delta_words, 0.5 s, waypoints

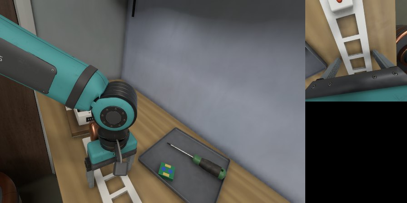R -47 374 251, 0 100 0, -82 0 -57, 96. Camera 389, 9 45 89, 98 -19 0

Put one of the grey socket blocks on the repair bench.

R up 29 near 1
